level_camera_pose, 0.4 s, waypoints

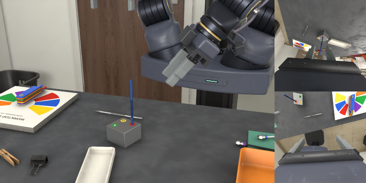R -72 117 929, 0 100 0, -88 0 47, 110. L 71 253 716, -63 77 3, 10 12 -99, 36. Camera 411, -1 38 93, 100 2 0
R482529482500600500412500547110 L518563429437577503510512401036

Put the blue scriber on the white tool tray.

L504575424423562518478500403036
